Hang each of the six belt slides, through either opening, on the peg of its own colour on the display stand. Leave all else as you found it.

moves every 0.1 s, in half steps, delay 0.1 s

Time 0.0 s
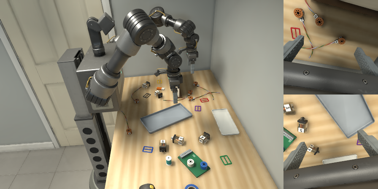C534 R528666485500600500500500600110e494556445 L567676576500600500500500600110e518592612

hold
R496492499501510498500e498500487 L500488494500510500500
R493480495500524494500e497502467 L500472481500524500500
R487462489500544489500e491502448 L502466454500544500500
R479446482497562484500e486502440 L503476420500562500460
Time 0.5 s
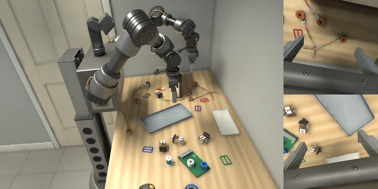C534 R527663485503600500514500599110e493557440 L567672573500600500514500599110e518589609

R476434477498574482500e474492448 L504498395500574500460
R475426476499578480500e466486458 L506518381500578500470
R472420477499580480500e449472475 L505538379500578500500
R470420477498578482500e443468488 L506550383500576500500
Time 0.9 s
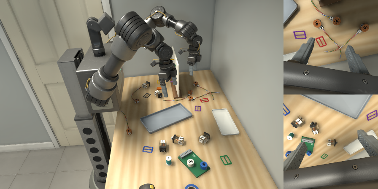C534 R522650480514599494559496581110e487554431 L568674552500600500559500581066e521588591

R470420477498578482500e446470496 L504562387500576500500
R470420477498578482500e447470500 L504572393498576499500
R471426475498578482500 L505584402498576499500
R472430477498578482500 L506596413499578497500e518576421
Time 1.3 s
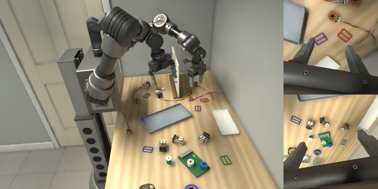C534 R516635475520597484590488542110e476548431 L569687531499600500590501543066e524596572

R476440483497570484500 L504602429499578497500e518588432
R481454487497558486500 L502602448498578499500e517594453
R488472492497538490500 L503590469500568500500e511580468
R495488496 L502574484501556498500e510568484
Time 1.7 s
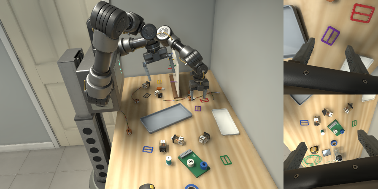C534 R512625473521594474598479504110e468544435 L569707520499600500600501490066e526613561

R499496497500506500500 L502546494501538498500e506540496
L501520498
R500500500500500500500
hold
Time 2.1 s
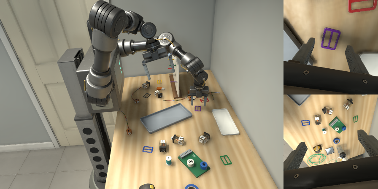C534 R512625472521594474598479502110e468544435 L569711519500600500598500478066e527618560

L499500502
hold
hold
L500508500
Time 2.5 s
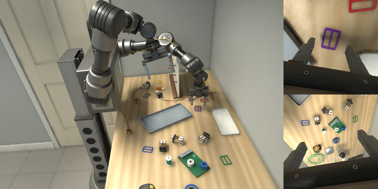C534 R512625472521594474598479503110e468544436 L569712520500600500598500478066e527618560

L497522501500502500500
L497534501
L499536502e505532504
L499530502e506534506
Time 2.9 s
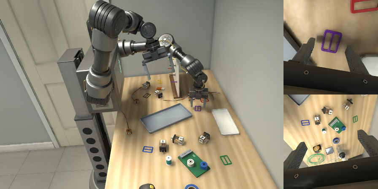C534 R512625472521594474598479503110e468544436 L569717520500600500597500477066e528622560

L499520502
L500510500
hold
R498500499
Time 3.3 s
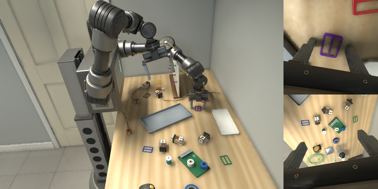C534 R512625473521594474598479503110e468544436 L569719520500600500597500477066e528625560

L498502499500500500460
L500502500500500500460
L500502500500500500460
L500502500500500500460
L500502500500500500460
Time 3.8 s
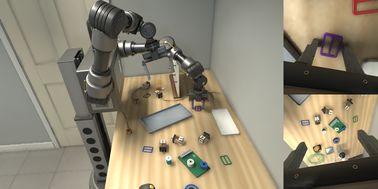C534 R512625472521594474598479503110e468544436 L569719520500600500597500477040e528625560

L500504500500500500490
L500502500500500500490
L500502500500500500490
hold
hold
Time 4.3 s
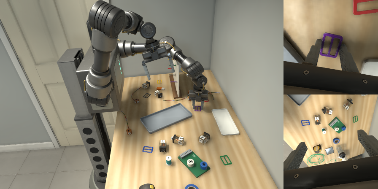C534 R512625472521594474598479503110e468544436 L569719520500600500597500477039e528625560

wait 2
L501484503503504497500
L504462506507510492500
L509432516516520485500
L509416529525526479500
L512402543530532475500
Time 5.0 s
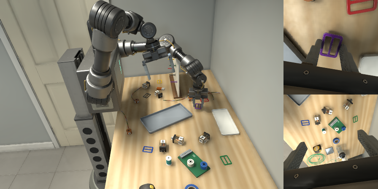C534 R512625472521594474598479503110e468544436 L570711522507600506595495469039e527616560

L517396553531532473500
L521394561529532472500e476400515
L523396568529532472500e472402520
L522398569531532473500
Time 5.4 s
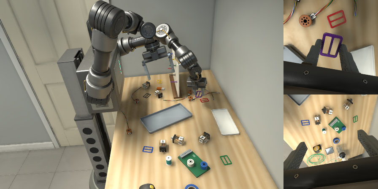C534 R512625472521594474598479503110e468544436 L574690533530593522583486446039e522597563

L521402571531532473500
L523404572531532473500
L524406576529532472500
L524408576529532472500
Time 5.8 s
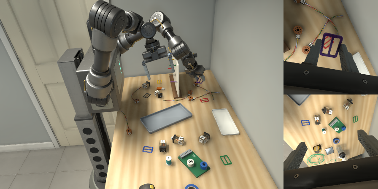C534 R512625472521594474598479503110e468544436 L578674545549582530569485429039e517583569

L523408578529532472500
L523408578528532474500e471450564
L524410576529532472500e474458573
L523418572529532472500
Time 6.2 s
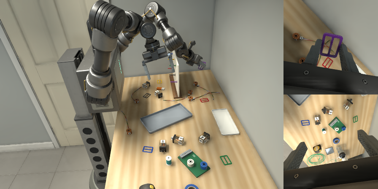C534 R512625472521594474598479503110e468544436 L582656559569565531550489414039e511573581

L521426567529532472500
L516440555525526477500e481482565
L512456538519520481500e491498561
L507476522512512490500e500506542
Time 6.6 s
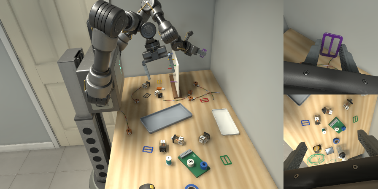C534 R512625473521594474598479503110e468544435 L586643571584548526531498405039e508569594

L504490508
hold
hold
hold
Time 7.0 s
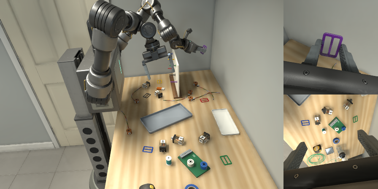C534 R512625473521594474598479503110e468544436 L587641573587544524527500404039e508569596

B498500500
B490500500
B479500500
B467500500
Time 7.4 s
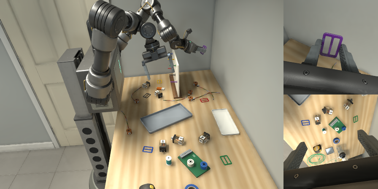C534 R511626473521594474598479503110e464544436 L585642573586544525527500404039e504569596

B457500500
B448500500
B440500500
B434500499
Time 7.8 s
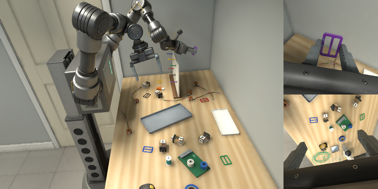C534 R488625472521594474598479503110e444544436 L563641573586544525527500404039e484569596

B431500499
B430500500
B429500500
B431500500
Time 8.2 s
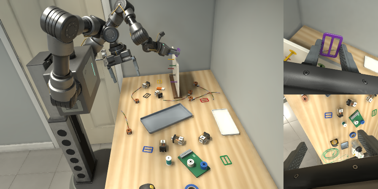C534 R463625472521594474598479503110e415544436 L537641573587544525527500404039e455569596

B435500499
B442500500
B449500500
B459500500
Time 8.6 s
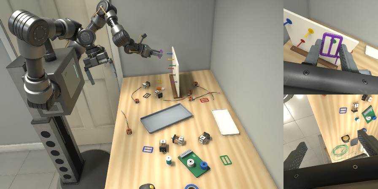C534 R437625472521594474598479502110e390544436 L511641573587544524527500404039e431569596

B470500500
B481500500
hold
hold
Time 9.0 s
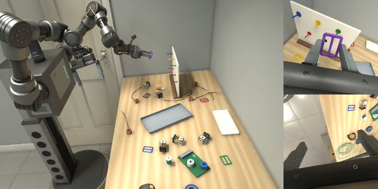C534 R425625473521594474598478502110e382544436 L500641573587544524527500404039e422569596

hold
hold
hold
L496500499
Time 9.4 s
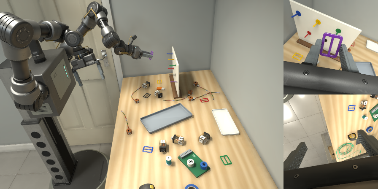C534 R426625472521594474598479502110e382544436 L501641573586544524527500404039e422569596

L504516495501502498500
L514536490501506498500
L522560485501510496500e541556510
L528576480499512496500e550574516
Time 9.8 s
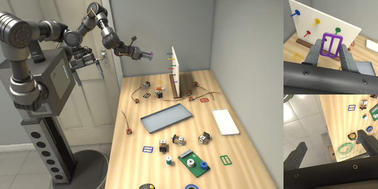C534 R426625472521594474598479502110e382544436 L502645571587543523525500403039e426574596

L532592475499514496500e558596521
L537596473500514494500e559612530
L540598472500514494500e554624539
L543600475500514494500e542624543
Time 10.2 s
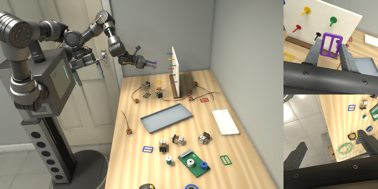C534 R426625473521594474598479502110e382543436 L508662567590541515517500401039e437594601

L546600474500516494500e530610534
L549594475500516494500e520598533
L550584478500516494500e515586529
L552572480500514494500e508576524
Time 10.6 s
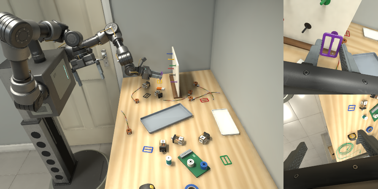C534 R426625473521594474598479502110e382544436 L517680562592537508508500400039e442613606

L548550485500514494500e505554517
L539530491501512496500e505538510
L525510496
hold
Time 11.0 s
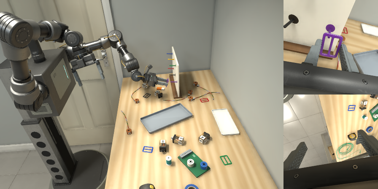C534 R426625473521594474598479502110e382543436 L526689559594535501501501400039e442622608

hold
hold
L500500500
L506502500
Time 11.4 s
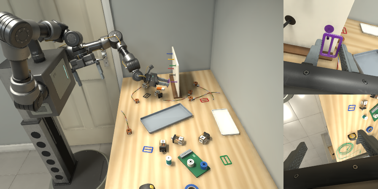C534 R426625472521594474598479502110e382544436 L526690559594535500500500400039e442621608

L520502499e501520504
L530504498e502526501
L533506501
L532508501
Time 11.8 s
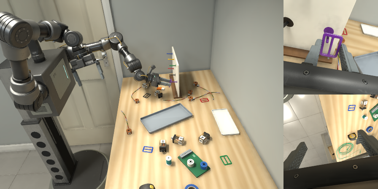C534 R426625473521594474598479503110e382544436 L532691559594535500500501400039e443625608

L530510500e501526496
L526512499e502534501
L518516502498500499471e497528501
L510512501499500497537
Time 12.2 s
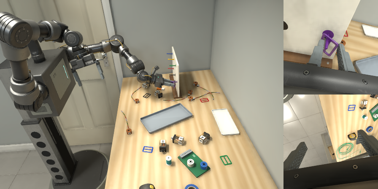C534 R426625472521594474598479502110e382544436 L536693559594535500500500400026e443630607

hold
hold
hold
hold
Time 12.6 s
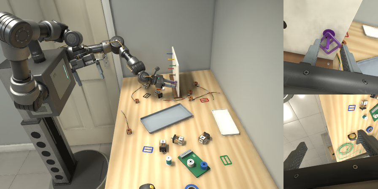C534 R426625472521594474598479502110e382544436 L537694559594534500500500400065e443631607

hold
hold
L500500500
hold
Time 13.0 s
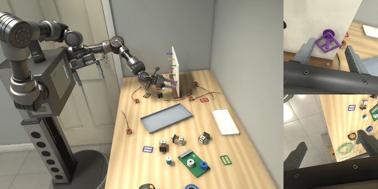C534 R426625473521594474598479502110e382544436 L536694559594534500500500400066e443631607

hold
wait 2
L487498500499498504500
L474498501497496508500
L458500504491486520500
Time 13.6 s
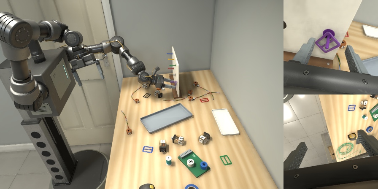C534 R426625473521594474598479502110e382544436 L535694559594535501501500400066e443630608

L446502508482476534500
L434504512478470543500
L426508516477468547500e501510496
L424510517477468547500e503496486
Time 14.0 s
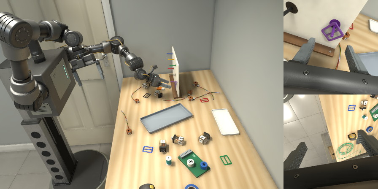C534 R426625473521594474598479502110e382544436 L525694561584554508516491402066e442633611

L423512519477466547500e504490482
L422512521479466546500e504476482
L420516520479466548500e503462486
L422522521479466548500e501454490
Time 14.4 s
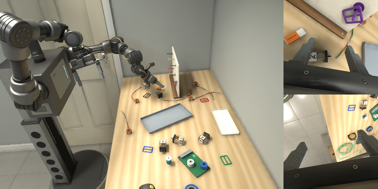C534 R426625473521594474598479502110e382544436 L509697565559580514542485410066e443629609

L424526522479466548500e499458497
L427534520477466547500e497464503
L432540518477468547500e496474505
L443548516476468549500e499486497
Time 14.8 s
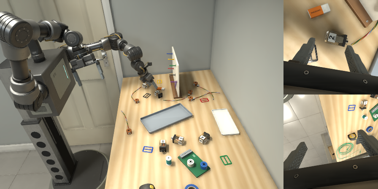C534 R426625472521594474598479502110e382544436 L497701568534593512561488422066e442622609

L456548510477468547500e503496486
L471542503480472539500e506502477
L484532498485478531500e507504475
L492518497
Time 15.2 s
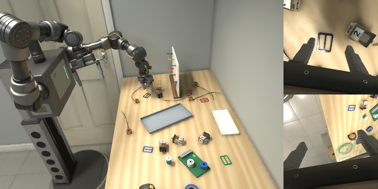C534 R426625473521594474598479502110e382544436 L489710570503600502578499437066e443622606

hold
L500502500499500502500
hold
hold
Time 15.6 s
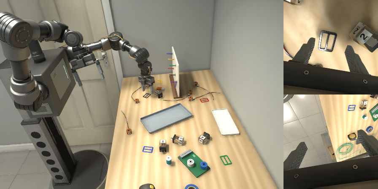C534 R426625473521594474598479502110e382544436 L489711570500600500579500439066e443623605

L498500499
L496508501
L490520499500498500500
L485532499
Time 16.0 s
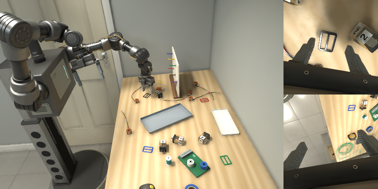C534 R426625472521594474598479502110e382544436 L488714570499600500579501439066e443624605

L486536497
L490532499
L496522499
L500510500
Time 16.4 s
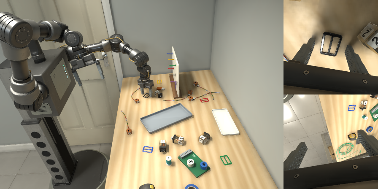C534 R426625473521594474598479502110e382544436 L486719570499600500579500439066e443627606

L500504500
L498502499500498500500
L498502499500498500460
L500502500500500500460
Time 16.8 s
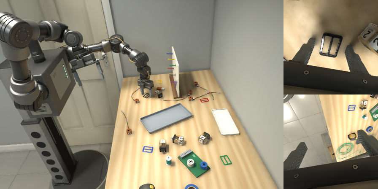C534 R426625472521594474598479502110e382544436 L486719569500600500580500440066e443628606

L499502502500500500460
L500504500500500500460
L497502501500500500460
hold
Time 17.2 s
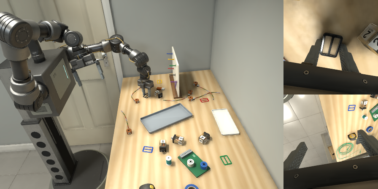C534 R426625472521594474598479502110e382544436 L486719569500600500580500440039e443628606

hold
hold
L503490503504504495500
L507474505507510486500
L516452508515520471500
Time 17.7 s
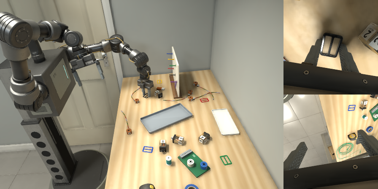C534 R426625472521594474598479502110e382544436 L487718570502600501579499439039e443626607

L525438513521530459500
L536430519526536452500
L548428526526536450500
L559434530526536450500
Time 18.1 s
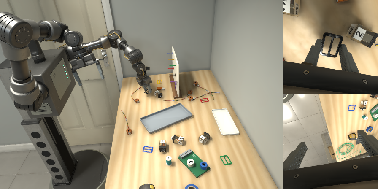C534 R426625472521594474598479502110e382544436 L492707572529595511564489424039e441617612

L567442533525536449500e487468525
L573452535525536449500e485476529
L577456534525536449500e485490535
L580464533525536449500
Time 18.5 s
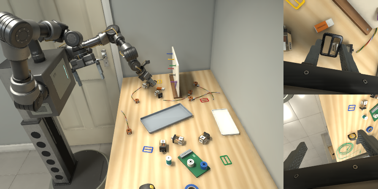C534 R426625473521594474598479502110e382544436 L505697578560578515540486410039e438612617

L579470528525536449500e484534556
L577480523525536449500e480548563
L572484519525536449500e477556564
L559490513522530457500e482556549
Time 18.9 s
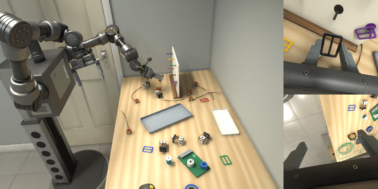C534 R426625472521594474598479502110e382544436 L519691583584553508515492401039e435619627

L542492507517524466500e489546532
L523494502510514478500e495528515
hold
hold
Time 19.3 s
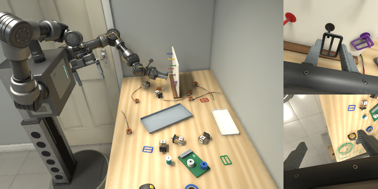C534 R426625473521594474598479502110e382544436 L527690584594534501501500400039e434625631

hold
hold
L513504500
L523506500e503522497
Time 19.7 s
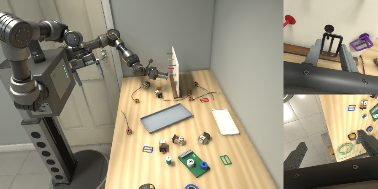C534 R426625473521594474598479502110e382544436 L527690584594534501500500400039e434625631

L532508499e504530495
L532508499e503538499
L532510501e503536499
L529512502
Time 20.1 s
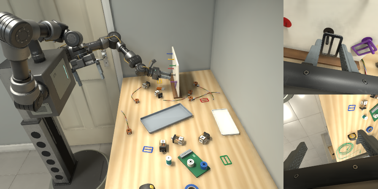C534 R426625473521594474598479502110e382544436 L534692584594535501500500400026e434631630

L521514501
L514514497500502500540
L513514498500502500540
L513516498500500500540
